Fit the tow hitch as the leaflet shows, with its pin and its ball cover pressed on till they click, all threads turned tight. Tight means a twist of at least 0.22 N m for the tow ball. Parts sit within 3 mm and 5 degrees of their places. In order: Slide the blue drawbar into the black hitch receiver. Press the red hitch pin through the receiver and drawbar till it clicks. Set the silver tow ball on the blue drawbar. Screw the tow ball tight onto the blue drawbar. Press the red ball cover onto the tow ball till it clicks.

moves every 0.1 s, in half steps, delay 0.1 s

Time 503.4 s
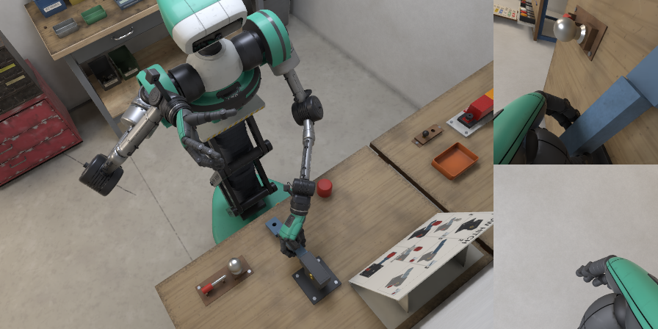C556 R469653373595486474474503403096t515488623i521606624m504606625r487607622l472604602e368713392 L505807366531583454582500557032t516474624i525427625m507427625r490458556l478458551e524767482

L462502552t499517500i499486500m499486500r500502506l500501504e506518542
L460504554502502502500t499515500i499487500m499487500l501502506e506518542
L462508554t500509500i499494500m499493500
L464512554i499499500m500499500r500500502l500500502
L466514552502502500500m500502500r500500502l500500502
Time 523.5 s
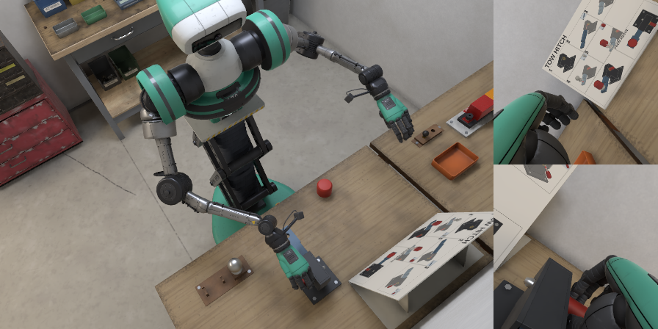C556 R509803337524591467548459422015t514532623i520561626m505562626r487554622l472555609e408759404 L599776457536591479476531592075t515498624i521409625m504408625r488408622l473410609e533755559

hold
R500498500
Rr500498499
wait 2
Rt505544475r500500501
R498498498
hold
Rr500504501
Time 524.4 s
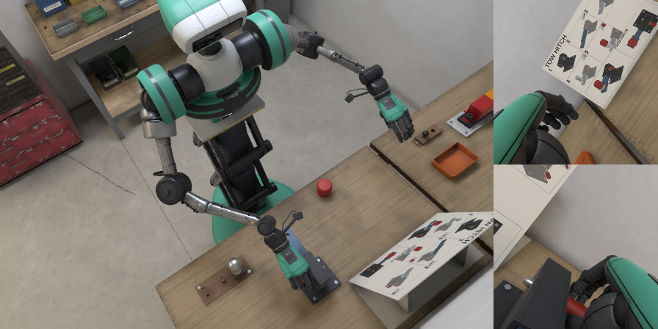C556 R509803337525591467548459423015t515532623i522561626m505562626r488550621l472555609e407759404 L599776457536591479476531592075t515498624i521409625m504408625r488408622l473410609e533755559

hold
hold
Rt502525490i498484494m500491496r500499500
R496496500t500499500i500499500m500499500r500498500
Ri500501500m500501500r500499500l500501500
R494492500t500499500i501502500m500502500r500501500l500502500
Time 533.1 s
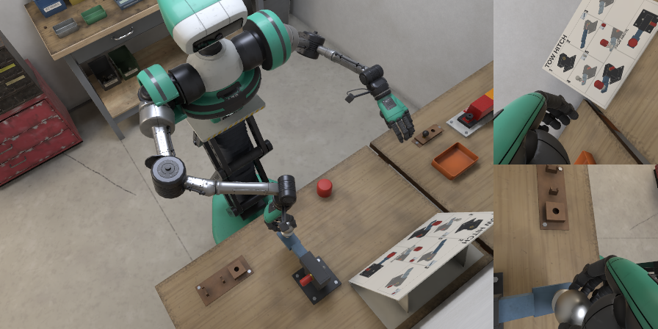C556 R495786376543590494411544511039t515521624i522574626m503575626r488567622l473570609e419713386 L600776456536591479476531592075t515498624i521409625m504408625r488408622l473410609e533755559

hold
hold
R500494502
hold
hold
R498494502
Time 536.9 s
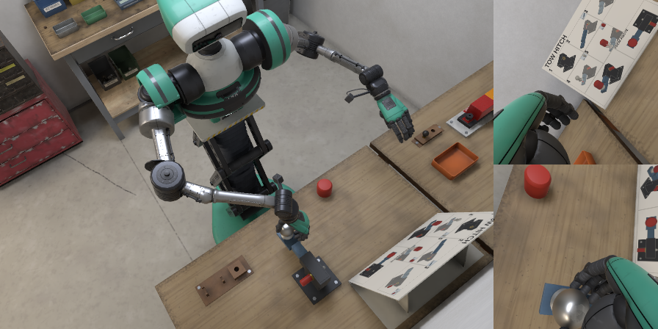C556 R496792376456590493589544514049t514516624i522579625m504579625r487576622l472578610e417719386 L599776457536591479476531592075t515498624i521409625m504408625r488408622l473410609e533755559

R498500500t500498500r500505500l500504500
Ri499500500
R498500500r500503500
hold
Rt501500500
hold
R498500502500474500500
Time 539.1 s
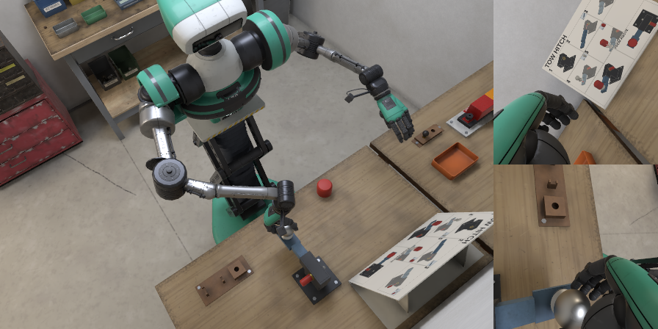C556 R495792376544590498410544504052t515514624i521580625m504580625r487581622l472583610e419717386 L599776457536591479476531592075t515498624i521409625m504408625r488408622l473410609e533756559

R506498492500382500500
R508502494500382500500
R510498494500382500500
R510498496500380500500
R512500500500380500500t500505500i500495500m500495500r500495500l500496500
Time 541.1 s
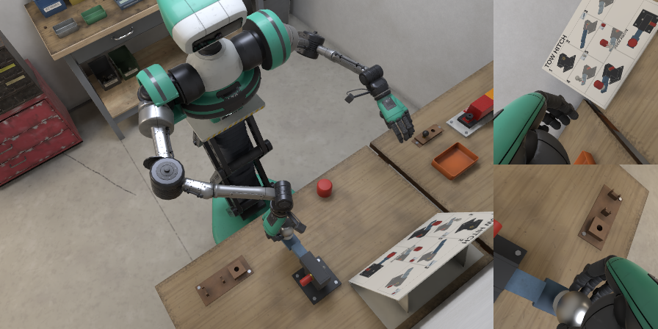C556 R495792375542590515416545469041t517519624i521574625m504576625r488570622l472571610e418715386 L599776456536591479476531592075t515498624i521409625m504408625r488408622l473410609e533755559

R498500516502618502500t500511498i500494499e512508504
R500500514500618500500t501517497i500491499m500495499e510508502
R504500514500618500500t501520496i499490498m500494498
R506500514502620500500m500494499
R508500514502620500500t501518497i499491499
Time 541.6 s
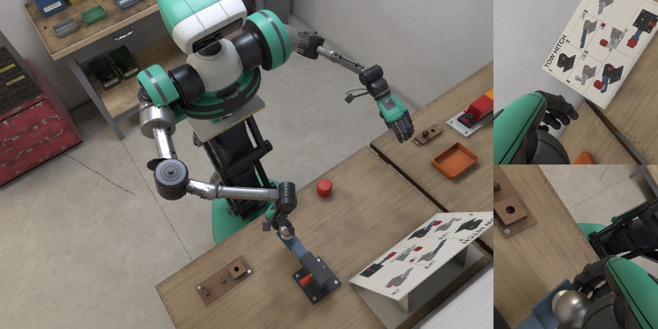C556 R494792376532590469436545562041t517518624i521574625m504575625r488570622l472571610e420718387 L599776457536591479476531592075t515498624i521409625m504408625r488408622l473410609e533756559

R510500510500618500500t501517497i500492499m501495499
R510500508500618500500t500515498i500493499m501496499
R512500506500618500500t500513498i499495499m500497499
R512500502500618500500t501511498i499496499m500498499
R512500498500620498500t502509499i499498500
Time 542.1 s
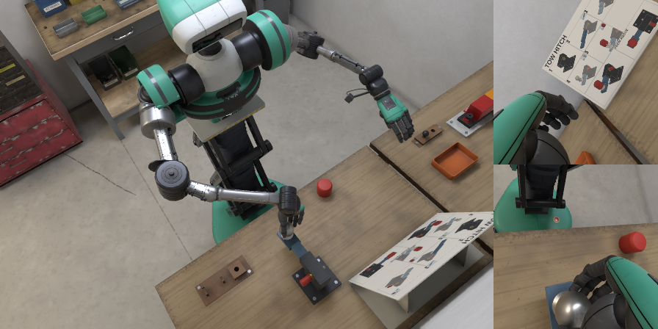C556 R495792377486589458528545585041t516517624i521573625m504574625r488570622l472571610e420720387 L599776457536591479476531592075t515498624i521409625m504408625r488408622l473410609e533756559

R512500496500620498500t501505500i500499500m500499500
R510498492498618498500t500501500i501500500m500500501
R508500492498592498500t500499500i500501500m500501500r500501500l500501500
R504500496498546498500i500502500m500501500r500502500l500502500
Rt501499500i500502500m500502500r500503500l500503500
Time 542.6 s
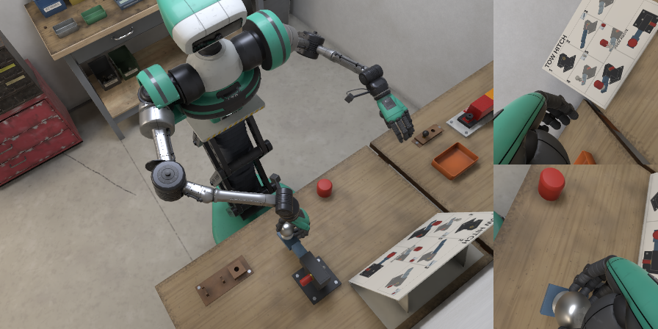C556 R497792377457590491588544519044t515515625i521574625m504575626r488570622l472571610e418719386 L599776457536591479476531592075t515498624i521409625m504408625r488408622l473410609e533756559

Rt501498500i500503500m500503500r500504500l500504500
Rt501497500i500505500m500504500r500508500l500509500
Rt500498500r500509500l500509500
Rt499500500m500502500
Rm500501500r500503500
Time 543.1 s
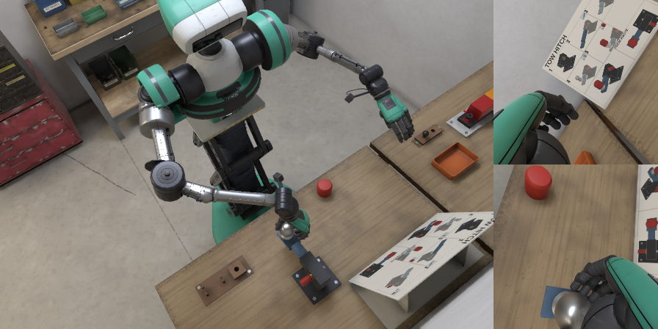C556 R497792378457590493589544514052t516512625i521579625m504579625r487578622l472580610e417719386 L599776457536591479476531592075t515498624i521409625m504408625r488408622l473410609e533756559

R500498498
hold
hold
hold
R496500504500450500500
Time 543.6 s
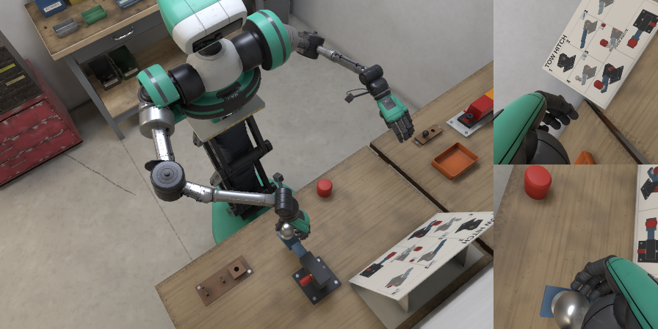C556 R497792377457590493589544514052t515513625i521580625m504580625r487581622l472583610e417719386 L599776457536591479476531592075t515498624i521409625m504408625r488408622l473410609e533756559

R492500508502400500500
R492500508502382500500
R492500506500382500500
R490500504500382500500
R488500500500380500500e508492502
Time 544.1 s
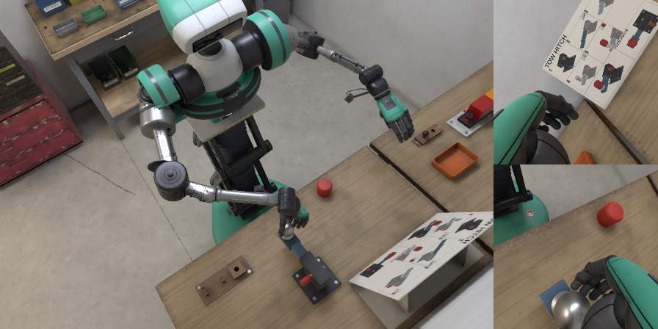C556 R496792378479590461543544579052t515513625i521580625m504580625r487581622l472583610e419720387 L599776457536591479476531592075t515498624i521409625m504408625r488408622l473410609e533756559

R488498498500380500500
R490498496502382500500
R492502494502382500500
R494500490500382500500
R496498490500382500500
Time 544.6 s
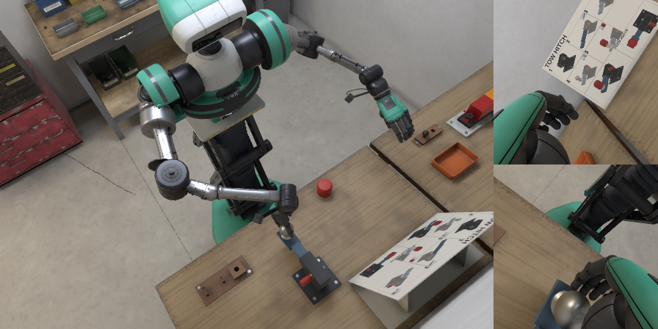C556 R495792377527590465447544573052t515513625i521580625m504580625r487581622l472583610e420719387 L599776457536591479476531592075t515498624i521409625m504408625r488408622l473410609e533755559

R498498488500382500500
R498500488500382500500
R502500488500382500500
R504500490500380500500
R506500492500380500500
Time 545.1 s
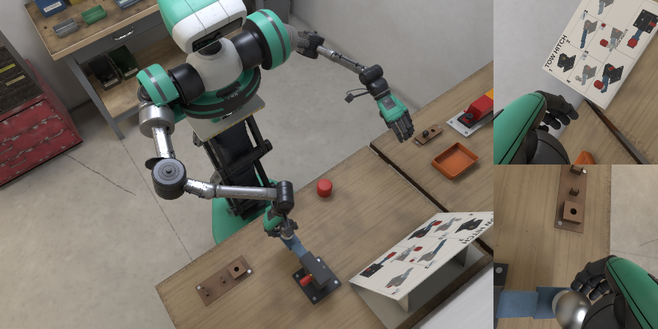C556 R495792375544590508412544484052t515513625i521580625m504580625r487581622l472583610e419716386 L599776457536591479476531592075t515498624i521409625m504408625r488408622l473410609e533755559

R508498492500382500500
R510500494500382500500e496484498
R512500498500382500500
R512498500500382500500t500503500i500497500m500497500r500497500l500499500
R510500502500382500500t500506500i500495500m500495500r500495500l500497500
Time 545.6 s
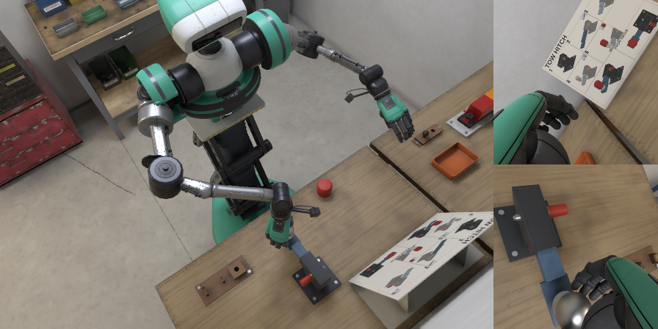C556 R497792375511590543476544414052t515513625i521580625m504580625r487581622l472583610e417713386 L599776457536591479476531592075t515498624i521409625m504408625r488408622l473410609e533755559

R510498504500382500500i500495500m500495500r500495500l500497500
R508500506500380500500t500501500i500499500m501500500r500494500l500495500
R504500506500398498500t500511498i500496499m500499499l500494500
R498500500500482498500t501525495i500490498m500496499
R494500494500570500500t502536489i499483496m500491498
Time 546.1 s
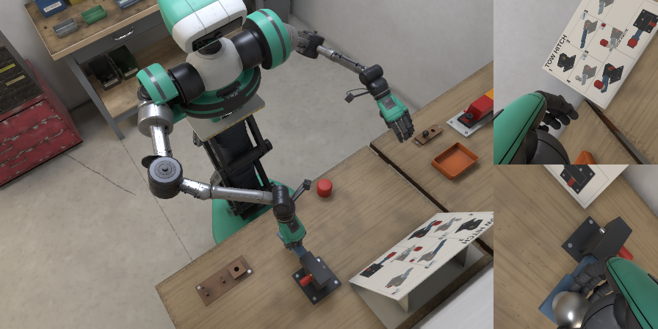C556 R497792376471590533558544431043t517517624i521574625m504576625r487573622l472576610e416713386 L599776457536591479476531592075t515498624i521409625m504408625r488408622l473410609e533755559

R492500490500612500500t502532490i499486497m500493498
R490502490498620500500t502529492i499484497m500490498r500496500l500497500
R488502492498622500500t501524494i499487498m500491498e504496500
R486502494500622502500t501518496i499490498m500493499e508498502
R486502500500622502500t501513498i499493499m500495499e508504502
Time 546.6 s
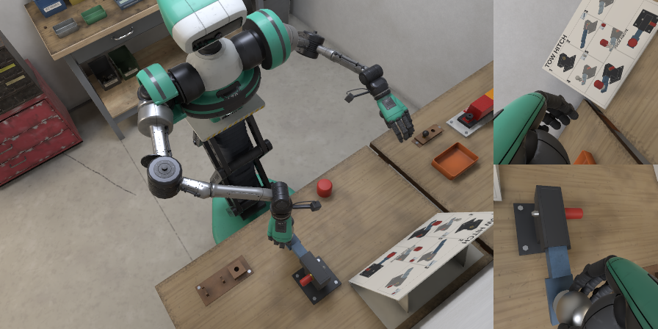C556 R497792376514590542473544415040t516520624i521573625m504575625r487569622l472572610e416713386 L599776457536591479476531592075t515498624i521409625m504408625r488408622l473410609e533755559

R486502504500622502500t501510498i500495499m500496499
R488502506500620502500t501507499i500496499m501496499
R490502510500620502500t501505500i500497500m501497500
R492500512500620502500t501507500
R496502514500618500500t501510499i499496499m500496499
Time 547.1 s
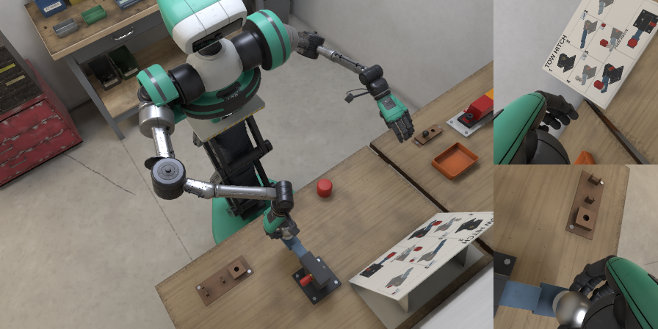C556 R495792375544590505411544489042t516518624i521574625m504576626r487569622l472572610e418715386 L599776457536591479476531592075t515498624i521409625m504408625r488408622l473410609e533756559

R500502514500618500500t501509499i499496499
R502502514502618500500t501507499i499497499m500497499
R506502514502620500500t501506499e508510504
R508500512502620500500e506504502
R510500510502618500500t500510498i500496499m500497499
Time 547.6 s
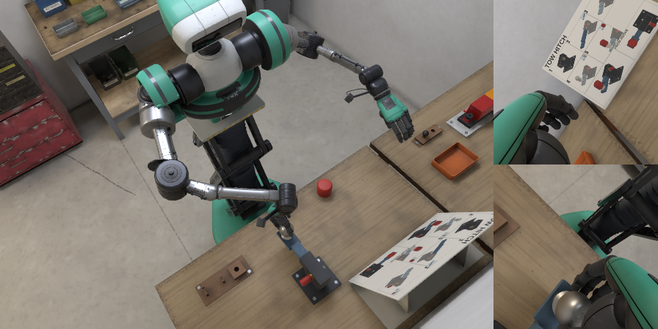C556 R494792376524590463452545575042t517518625i521574625m504575625r487569622l472572610e420719387 L599775457536591479476531592075t515498624i521409625m504408625r488408622l473410609e533755559

R512502508500618500500t500512498i500494499m500496499
R512500504500618500500t500514498i500493499m500495499
R514500502500618500500t500516497i499493499
R514500498500620500500
R512500496500620498500t500511498i499495499m500497499
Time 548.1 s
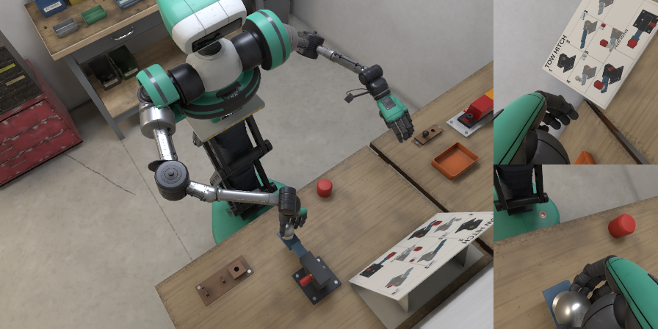C556 R495792378477589462546545577041t517518624i521573625m504574625r487569622l472572610e420720387 L599776457536591479476531592075t515498624i521409625m504408625r488408622l473410609e533755559

R510500492500618498500t500504500i500498500m500499500
R510500490500610500500t500499500i500501500m500501500r500501500l500501500
R506500492498570500500t500499500i500502500m500502500r500502500l500502500
Rt500499500i500502500m500503500r500503500l500503500
Rt500499500i500503500m500503500r500503500l500503500
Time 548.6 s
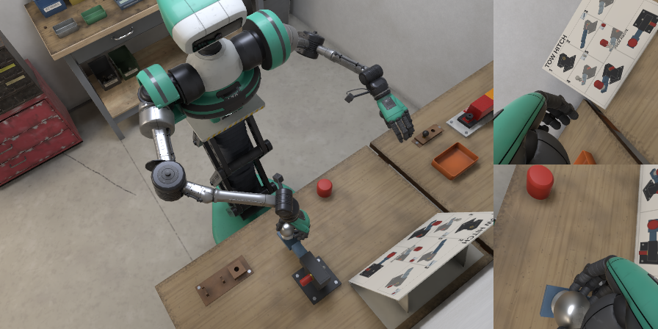C556 R497792377456590493589544514045t516515624i521575625m504576625r487570622l472573610e418719387 L599776457536591479476531592075t515498624i521409625m504408625r488408622l473410609e533755559

R500500502500500500500t501497500i500504500m500504500r500504500l500504500
hold
R498500502500492500500
R496500504500450500500t499500500i500501500r500506500l500506500
R494498506500406500500i500501500r500507500
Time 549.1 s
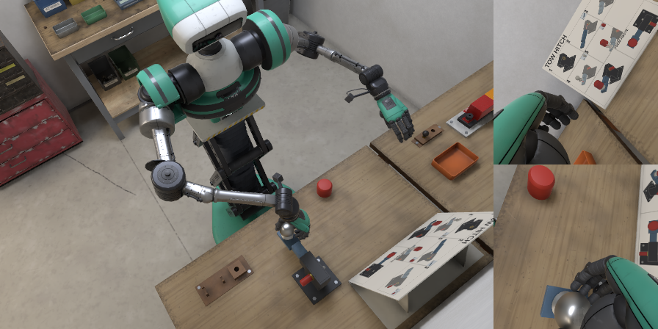C556 R497793377457590490587544520052t517512624i521579625m504580625r487575622l472577610e418719387 L599776457536591479476531592075t515498624i521409625m504408625r488408622l473410609e533755559

R492498508500386500500t498501500
R490498506502380500500
R488500504502380500500r500500499
R488500500502382500500
R488500498500382500500
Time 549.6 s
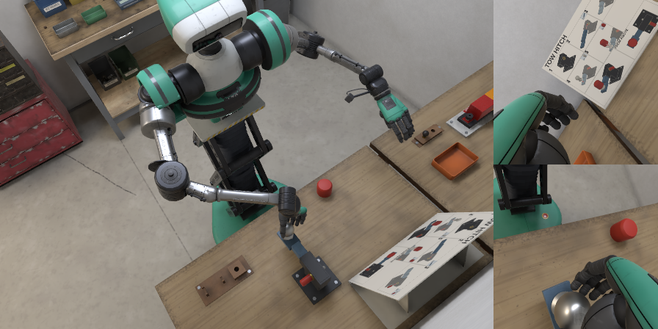C556 R495792378489590457524544587052t515513624i521580625m504580625r487581622l472583610e420721387 L599776457536591479476531592075t515498624i521409625m504408625r488408622l473410609e533755559

R490500494500382500500e506488500
R492500492500382500500
R494498492500380500500
R494500490500380500500
R498500488500382500500
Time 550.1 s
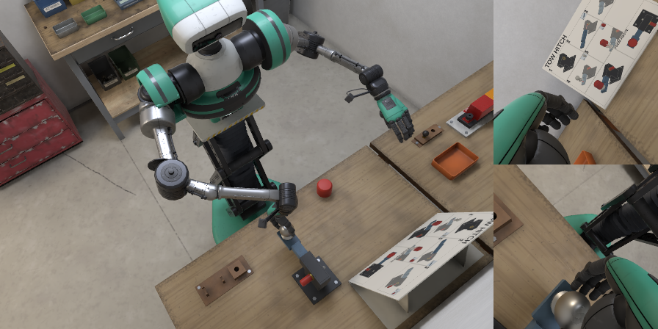C556 R494792376534590471432544559052t515513624i521580625m504580625r487581621l472583610e420718387 L599776457536591479476531592075t515498624i521409625m504408625r488408622l473410609e533755559

R500500488500382500500
R502498488500382502500
R504500490500382502500
R508500490500382500500
R510498492500382500500
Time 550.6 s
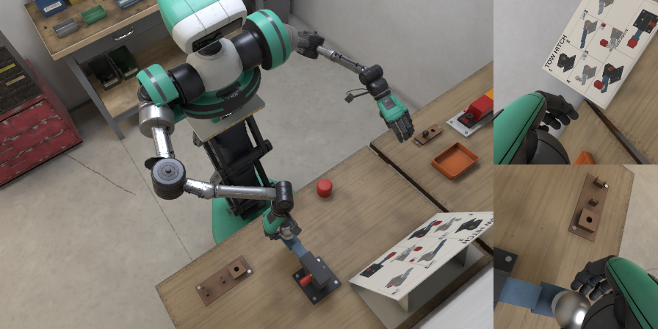C556 R495793375540590517417544465052t515513624i521580625m504580625r487581621l472583610e418716386 L599776457536591479476531592075t515498624i521409625m504408625r488408622l473410609e533755559

R510500496500382500500
R510500498500382500500e494486498
R510498498500380500500t500503500i500498500m500497500r500497500l501499500
R510498502500380500500t500505500i500495500m500495500r500495500l501497500
R510502506500382500500t500505500
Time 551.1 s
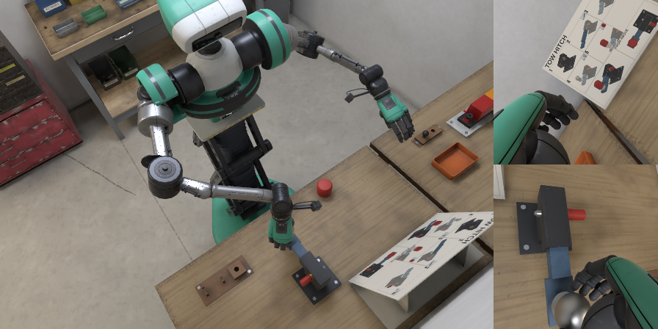C556 R497792375502590544496544410050t515514624i521579625m504579625r487579621l472582610e417713386 L599776457536591479476531592075t515498624i521409625m504408625r488408622l473410609e533755559

R508500508500382500500t500501500i499500500m500501500r500495500l500496500
R506500506500398500500t500512498i500496499m500499499l500495500
R500500500500480500500t501527493i499488498m500495498
R494500494500570500500t502541486i500480495m500489497
R490500488500612498500t503537487i499483496m500492498
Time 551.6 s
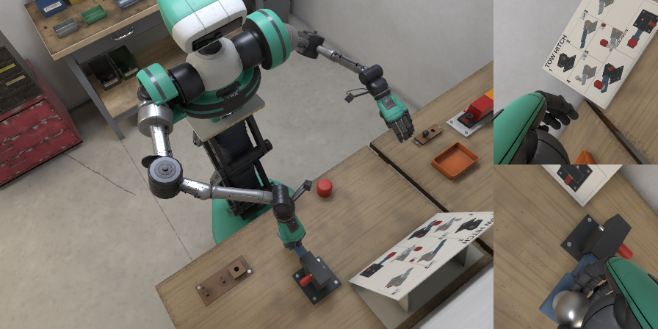C556 R497792377476590537548544424041t516519624i521574625m504576624r487573621l473576610e417713386 L599776457536591479476531592075t515498624i521409625m504408625r488408622l473410609e533755559

R490500488500622500500t502530492i499484497m500491499r500497500l500497500
R488502490500622500500t502525494i499487498
R486502494498622502500t502520496i500489498m500493499e508498502
R486502500500622502500t502515497i500493499m500495499e510500502
R488502504500622502500t502511498i499495499m500497499
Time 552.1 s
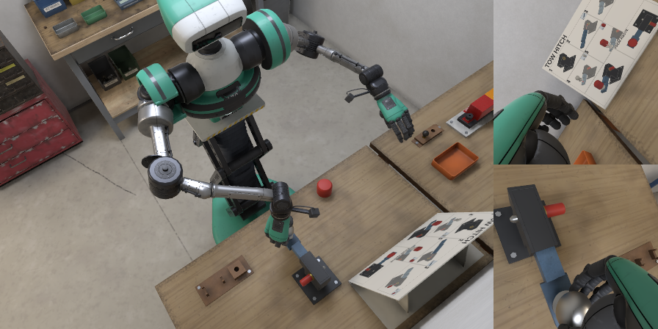C556 R496792375523590538454544423040t516519624i521573625m504575625r487571621l473573610e417713386 L599776457536591479476531592075t515498624i521409625m504408625r488408622l473410609e533755559

R488502506500622502500t502508499i499497500
R490502510500620502500t501506500i499498500m500498500
R492502512500620502500t501509499i500496499m500497499
R496502514500618502500t501510499i500495499
R500502514500618500500
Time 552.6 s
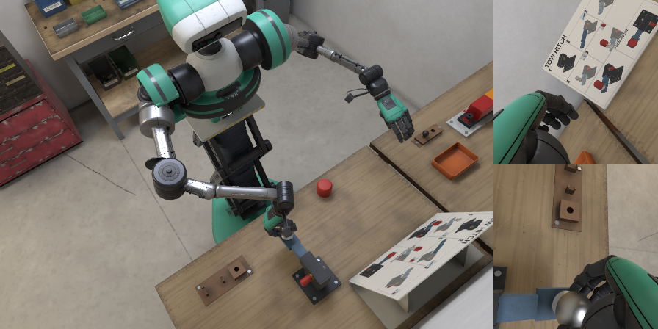C556 R495792375544590495411544509042t516518624i521574625m504576625r487570621l473573610e419716386 L599776457536591479476531592075t515498624i521409625m504408625r488408622l473410609e533755559

R502502514502618500500t501512498i499494499
R504502514502620500500t501514498i499493499m500496500e508506502
R508502512502620500500
R510500512502618500500
R512500510500618500500t501513498
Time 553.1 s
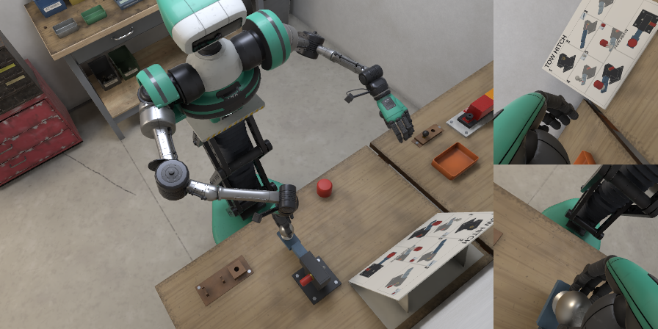C556 R494793377515590458470544584041t517519624i521574625m504575625r487570621l473573610e420719387 L599776457536591479476531592075t515498624i521409625m504408625r488408622l473410609e533755559

R514502506500618500500t501511498i499494499
R514502502500618500500t501510498i499496499m500497499
R514500500500620498500t500509499i500497499m500498499
R514500496500620498500t500507499
R512500494500618498500t500502500i500499500m500499500
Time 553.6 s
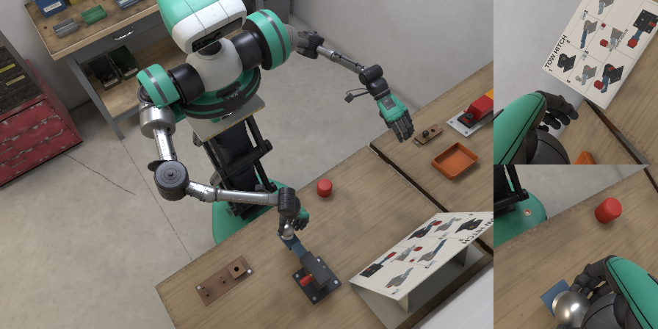C556 R496793378469589468562545564042t517517624i521574625m504575625r487570621l473573610e419720387 L599776457536591479476531592075t515498624i521409625m504408625r488408622l473410609e533755559

R510500492500610498500t500501500i500501500m500501500r500501500l500501500
R506500494500570498500t500499500i500502500m500502500r500502500l500502500
Rt501499500i500502500m500503500r500503500l500503500
R500500500500504500500t501499500i500503501m500503501r500503500l500503500
Rt501498500i500504501m500504501r500504500l500504500
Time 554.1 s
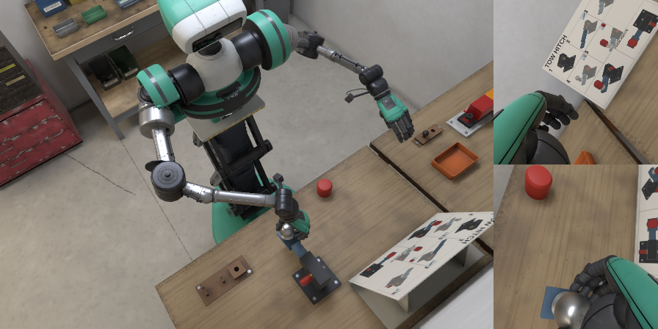C556 R497793377457590493589544514047t516514625i521575625m504577625r487573621l473575610e417720387 L599776457536591479476531592075t515498624i521409625m504408625r488408622l473410609e533755559

Rt501497500i500503500m500503500
Rt501498500
R498500502500472500500t499500500i500501500r500505500l500505500
R494498506500424500500i500501500
R492498508500392500500t498501500i500501500
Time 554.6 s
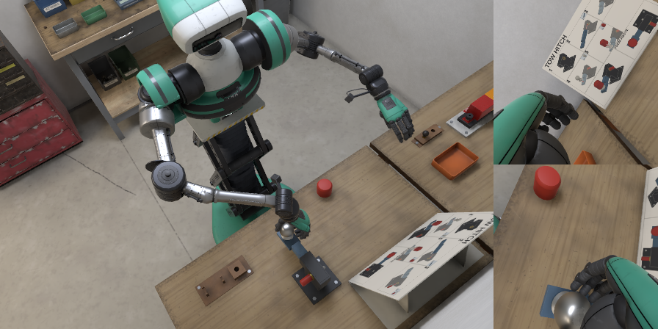C556 R497793377458590486585544528053t517512625i521579625m504580625r487578621l472581610e418720387 L599776457536591479476531592075t515498624i521409625m504408625r488408622l473410609e533755559

R492500508500384500500
R490500506500382500500t499501500
R488500502500380500500
R488500498502380500500
R488500496502382500500
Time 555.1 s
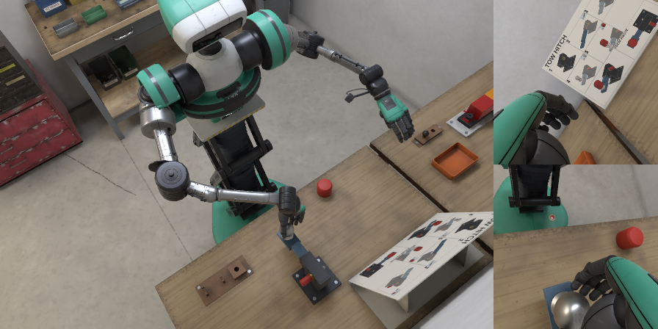C556 R495793378494590456514544589052t515513625i521580625m504580625r487580621l473583610e420721387 L599776457536591479476531592075t515498624i521409625m504408625r488408622l473410609e533755559

R490500494500382500500e504486498
R492500492500382500500
R496498490500382500500
R496498488500382500500
R498500488500382500500
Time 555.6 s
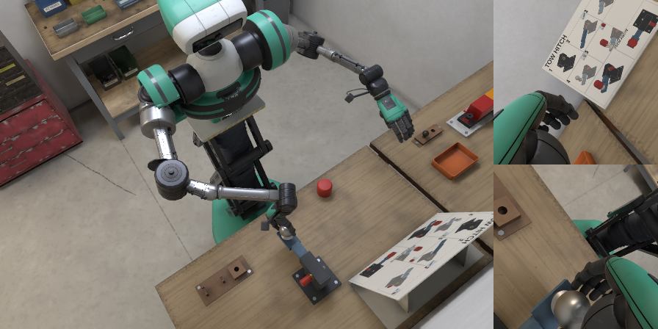C556 R495793376537590475427544551052t515513625i521580625m504580625r487580621l473583610e420718387 L599776457536591479476531592075t515498624i521409625m504408625r488408622l473410609e533756559

R502500488500382500500
R504500488500382502500
R506500490500380500500
R508498492500380500500
R508500494500382500500
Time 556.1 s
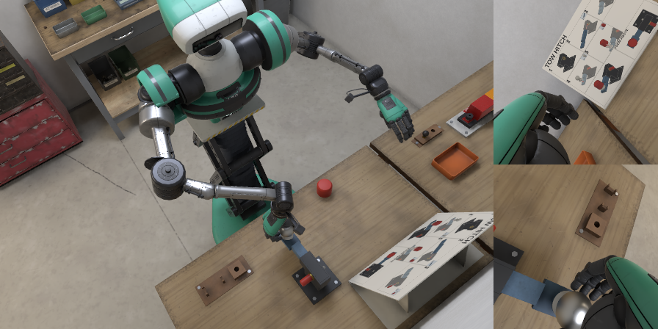C556 R496793375538590522422544456052t515513625i521580625m504580625r487580621l473583610e418716386 L599776457536591479476531592075t515498624i521409625m504408625r488408622l473410609e533756559

R510500496500382500500e494486498
R512498498500382500500
R512498502500382500500t500505500i500495500m500495500r500495500l500497499
R510500504500382500500
R508500506500382500500t500505500i500495500m500495500r500495500l500497500
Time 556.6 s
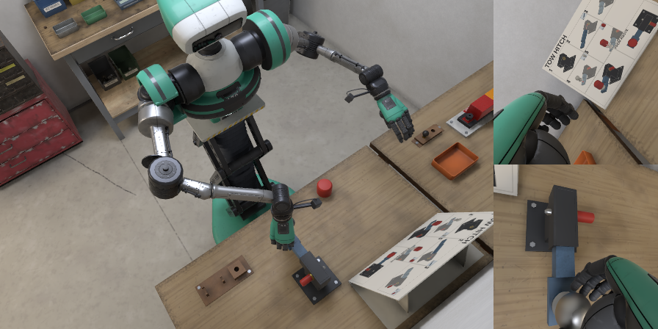C556 R497793375497590544505544410048t515515625i521578625m504578625r487578621l473581609e417713386 L599776457536591479476531592075t515498624i521409625m504408625r488408622l473410609e533755559

R506500508500382500500t500505500i500499500m501500500r500496500l500495500
Rt500518497i500493499m500498499
R496500496500530498500t501529492i499487497m500494498
R492500490500596498500t501529492
R490500488500618500500t501526493i499487497m500491498r500498500l500498500
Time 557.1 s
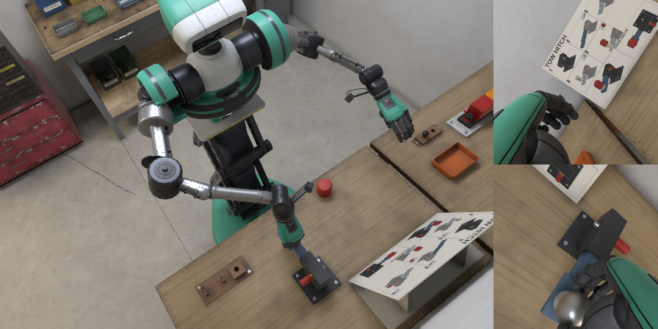C556 R497793377480590539540544420040t516520624i521573625m504575625r487573621l473575609e416714386 L599776457536591479476531592075t515498624i521409625m504408625r488408622l473410609e533755559

R488502490500622502500t501521495i500489498m500492498r500496500l500496500e506494502
R486502494500622502500t500516497i500491499m501494499
R486500498498622502500t500512498i500494499m501495499
R486502502498622502500t500508499i499496500m500496500
R486502506500622500500t500506499i499497500m500497500
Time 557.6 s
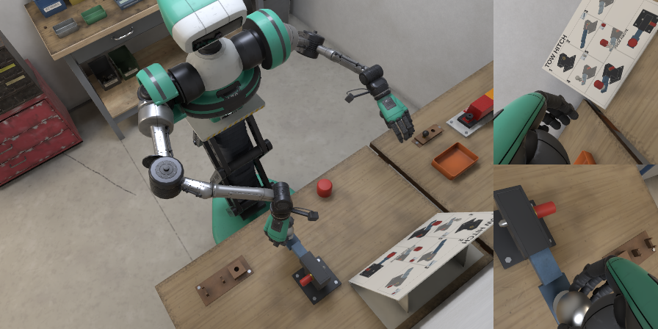C556 R496793375527590535446544429041t516519624i522574625m504576625r487569621l473571609e417713386 L600776457536591479476531592075t515498624i521409625m504408625r488408622l473410609e533755559

R488502508500620500500t501505499
R492502512502620502500t501504499i500498499
R494500514502620502500m500498499
R498500516500618502500e510510504
R502500514500618500500t500509499i499496499m500497499e510506502
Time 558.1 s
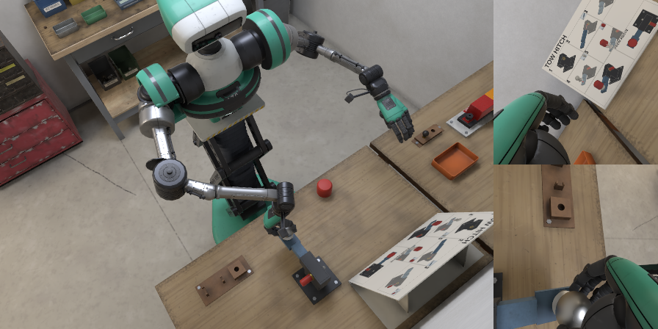C556 R495793375543590491412544519042t517517624i522574625m504575625r487569621l473571609e419717387 L599776456536591479476531592075t515498624i521409625m504408625r488408622l473410609e533755559

R504500514500618500500t500514498i499493499m500496499
R506500512500618500500t501521496i499490498m500494498
R508500512502618500500m500494499
R510500510502620500500t501519497
R510500508500620500500t501517497i499491499
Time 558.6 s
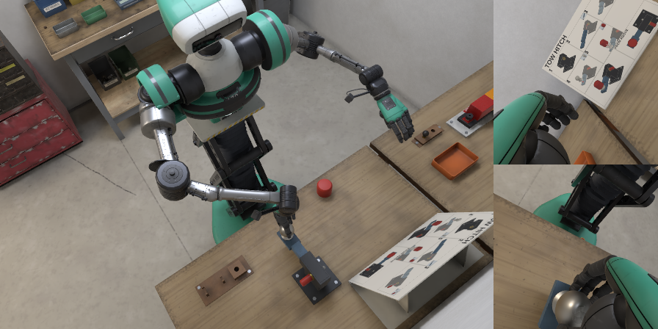C556 R495793377511590457479544587041t517519624i521574625m504575625r487569621l473571609e421720387 L599776456536591479476531592075t515498624i521409625m504408625r488408622l473410609e533755559

R512500504500618500500t501515498i499492499m500495499
R512500502500618500500t501513498i499494499m500496499
R512500498500618500500t500511498i499496499m500497499
R512500494500618498500t500506500i500498500m500499500
R510500492498620498500t500501500i501500500m501500500
